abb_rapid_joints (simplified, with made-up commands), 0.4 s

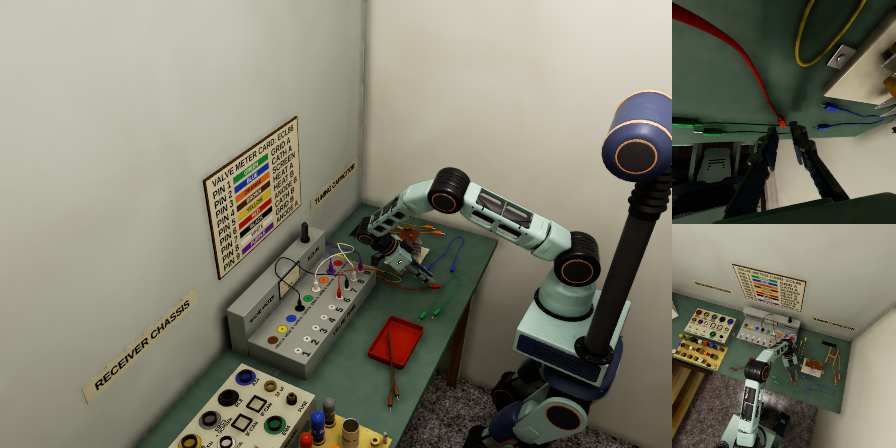R joints -17 63 -18 80 -9 76 -32, 452 -73 46, -55 -45 -71, 63 -77 0, 23. Torso joints 378. Base. Camera -104 1265 1226, 47 -68 -56, -83 -56 0
MoveAbsJ [-16.8,63.0,-18.3,80.0,-8.9,76.3,-31.7], v10, fine, tool0;
g_MoveTo 22.9;
Set_torso [378.4];
Set_base [0.0,0.0,0.0];

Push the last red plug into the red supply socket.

MoveAbsJ [-16.9,63.8,-18.3,84.1,-9.9,70.9,-31.7], v80, fine, tool0;
Set_base [0.0,0.1,0.0];
